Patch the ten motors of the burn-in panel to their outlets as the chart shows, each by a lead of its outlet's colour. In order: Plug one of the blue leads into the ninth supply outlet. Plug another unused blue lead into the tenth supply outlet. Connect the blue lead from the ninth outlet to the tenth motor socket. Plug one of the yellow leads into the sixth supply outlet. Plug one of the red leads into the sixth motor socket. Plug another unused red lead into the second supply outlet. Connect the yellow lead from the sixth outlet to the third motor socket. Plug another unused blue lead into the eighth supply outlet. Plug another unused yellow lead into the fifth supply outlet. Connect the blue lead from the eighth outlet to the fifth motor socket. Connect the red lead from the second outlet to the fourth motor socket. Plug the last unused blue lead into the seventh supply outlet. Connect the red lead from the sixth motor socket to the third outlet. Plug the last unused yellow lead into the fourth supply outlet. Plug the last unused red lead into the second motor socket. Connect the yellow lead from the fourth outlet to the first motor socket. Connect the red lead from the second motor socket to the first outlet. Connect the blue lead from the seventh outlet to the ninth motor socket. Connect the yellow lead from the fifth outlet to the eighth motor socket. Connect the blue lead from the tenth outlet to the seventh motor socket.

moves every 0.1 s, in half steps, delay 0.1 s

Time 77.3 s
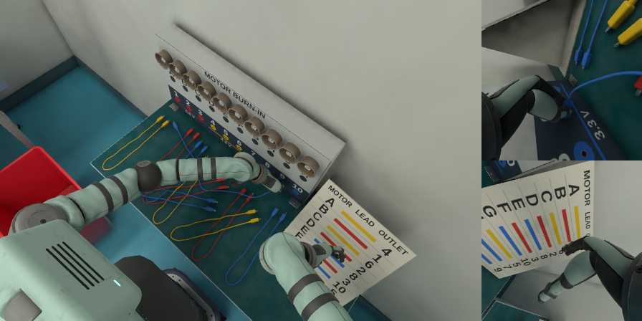C562 R555698279536582455578500562081t513490603i518589604m503590605e545631220 L539752360537581545423500564000t513469604i513450605m505462553e434708345

Lt501493498i501508498
Lt500501500i500499500
Lt500501500i500499500
Lt500501500i500499500
Lt501502500i500499500
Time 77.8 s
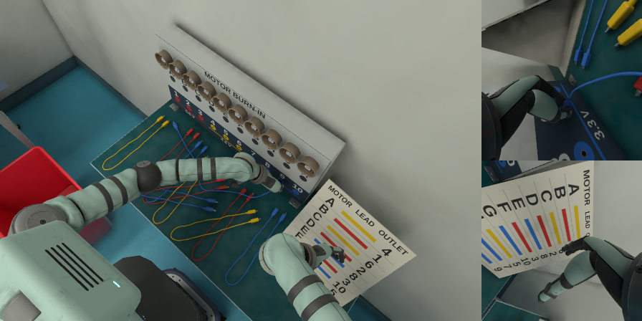C562 R555698279536582455578500562081t513490603i518589604m503590605e545631220 L538752360537581545423500564003t512471604i513448606m505462553e434708345

Lt501507499i500495499m500500501
Lt501507500i500494499m500500503
Lt500505500i500496499m500500504
Li499500500m500501506
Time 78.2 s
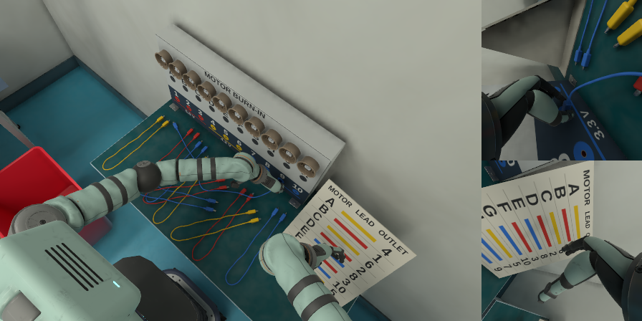C562 R555698279536582455578500562081t513490603i518589604m503590605e545631220 L538752360537581545423500564012t513477604i513443605m505462555e434708345

L497492497i500501500m500501506
L489478487m500502504
L479464477m500500503
L472466471498500500500
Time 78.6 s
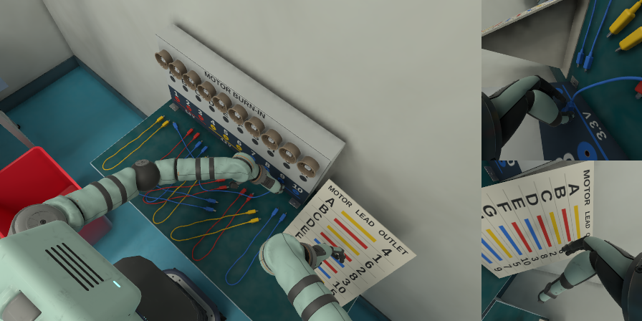C562 R555698279536582455578500562081t513490603i518589604m503590605e545631220 L537749358537581545423500564012t513478604i513443605m505464561e432709346

L472474471498498501500
L482484481
hold
hold
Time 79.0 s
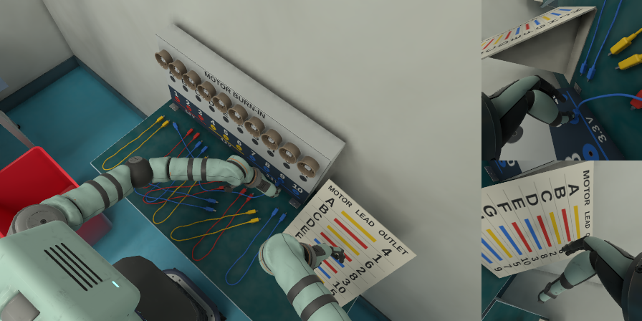C562 R555698279536582455578500562081t513490603i518589604m503590605e545631220 L533745353537581545423500563012t513478604i513443605m505464562e427710349

hold
B500499500
B501490499
B501477498
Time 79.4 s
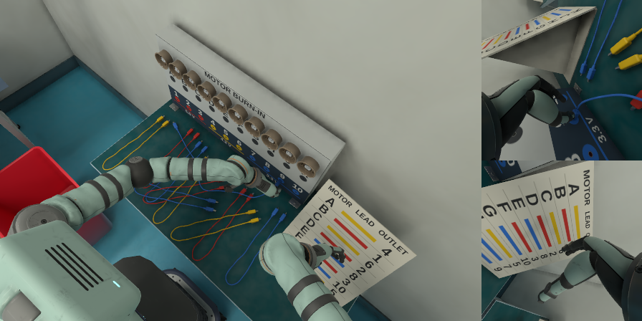C562 R555698279536582455578500562081t513490603i518589604m503590605e546631220 L533745353537582545423500563012t513478604i513443605m505463562e427710349

L504498493 B501468498
B501470498
B501482498
hold
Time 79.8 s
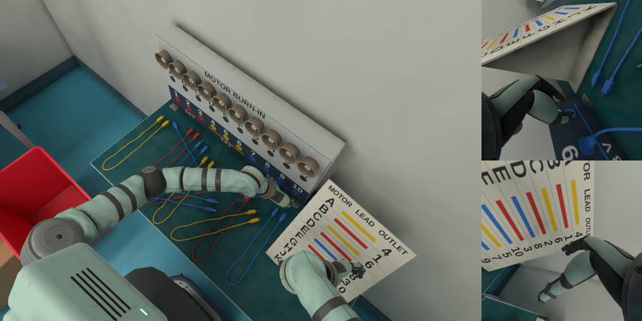C562 R567699269535583456579500561081t513490603i518589604m503590605e555631211 L545745343536582545423499564012t513478604i513443605m505463562e437710341

hold
hold
hold
hold
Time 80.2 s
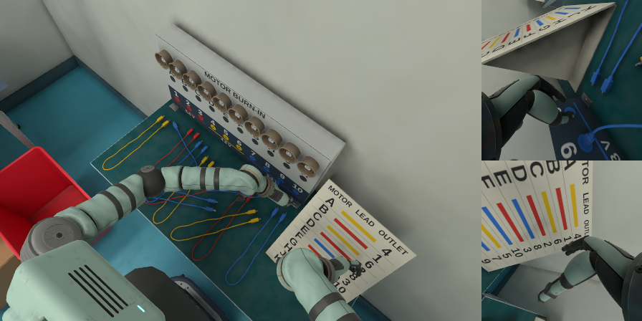C562 R564697272536582455579500562081t513490603i518589604m503590605e555631211 L543745345537582544423501564012t513478604i513443605m505463562e438710341

hold
hold
hold
hold
